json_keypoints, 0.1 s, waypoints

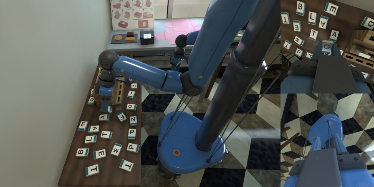R 186 -205 804, 7 1 -100, -48 -87 -4, 44. L 471 292 956, 19 26 -95, 34 -92 -19, 31. Base. Camera 193 660 1489, 19 -65 -73, -97 -23 -5
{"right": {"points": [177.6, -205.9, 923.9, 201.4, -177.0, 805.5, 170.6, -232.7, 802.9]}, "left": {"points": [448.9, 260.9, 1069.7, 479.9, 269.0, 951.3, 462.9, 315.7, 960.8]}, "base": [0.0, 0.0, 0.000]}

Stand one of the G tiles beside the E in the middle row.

{"right": {"points": [176.6, -206.1, 924.4, 201.5, -177.4, 806.1, 170.4, -232.9, 803.3]}, "left": {"points": [433.3, 156.9, 1084.8, 524.1, 176.4, 1006.7, 512.5, 210.0, 1009.8]}, "base": [0.0, -0.3, 0.000]}
